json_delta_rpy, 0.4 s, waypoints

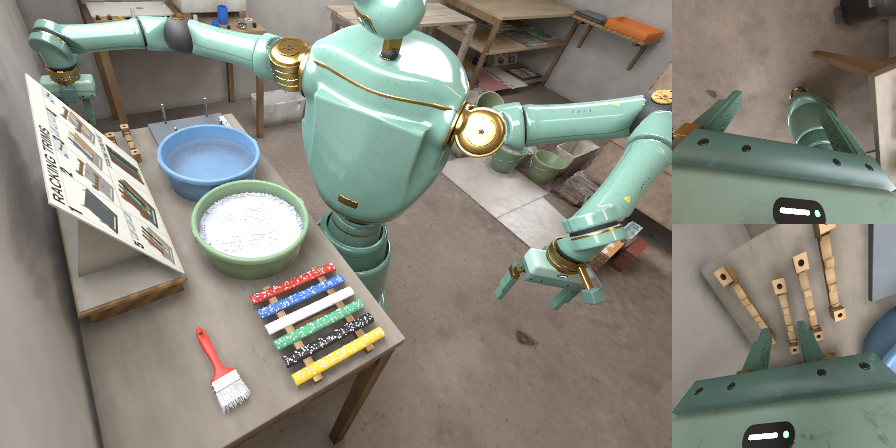R 358 -731 904, 1 1 -100, -77 64 0, 37. L 300 470 936, 1 0 -100, 34 -94 0, 110. Base. Camera 899 217 1520, -68 -22 -70, -44 89 15

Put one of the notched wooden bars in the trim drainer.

{"right": {"position": {"x": 16.1, "y": 25.0, "z": -95.0}}, "left": {"position": {"x": -0.1, "y": -0.1, "z": 0.1}}, "base": {"forward": 0.0, "left": -0.1, "turn_left": 0.0}}
